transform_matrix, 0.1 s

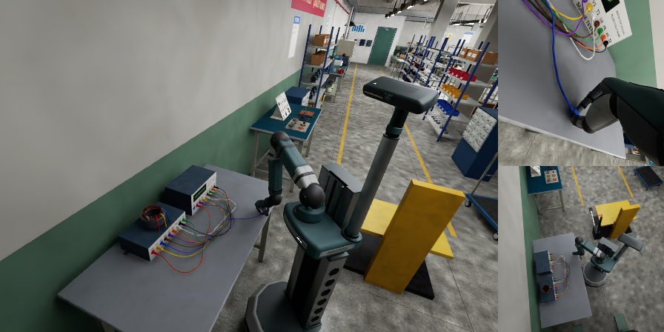R 104 -381 14, -28 -14 -95, 51 -86 -2, 0, tips 15 36 123, 16 58 124, 7 44 70. Base. Camera 698 741 1108, -33 -79 -51, -94 34 8
matrix: 0.815 0.506 -0.283 0.104 0.486 -0.862 -0.143 -0.381 -0.316 -0.021 -0.948 0.014; gripper: 0.000; thumb: 0.015 0.036 0.123; index: 0.016 0.058 0.124; middle: 0.007 0.044 0.070
base: 0.000 0.000 0.000

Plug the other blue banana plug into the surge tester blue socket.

matrix: 0.815 0.506 -0.283 0.103 0.486 -0.862 -0.143 -0.382 -0.316 -0.022 -0.948 0.014; thumb: 0.016 0.048 0.119; index: 0.018 0.046 0.119; middle: 0.006 0.044 0.067
